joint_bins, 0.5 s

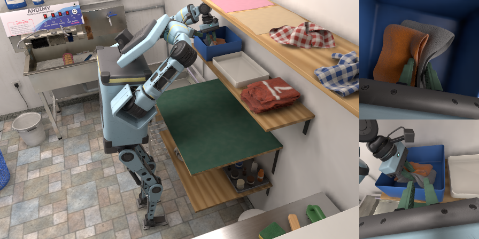R joints 140 2 -92 93 -112 73 83, 470 130 1382, 85 27 -45, 30 -95 0, 21. L joints 116 28 -78 56 104 -100 -57, 584 206 1277, 11 -31 -94, -99 0 -11, 24. Torso joints 509. Base. Camera -72 -1412 2092, 19 75 -64, 96 -29 -5

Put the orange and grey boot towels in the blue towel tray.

126 128 127 128 128 127 128 48 132 135 125 143 136 126 138 135 129 128 128 128
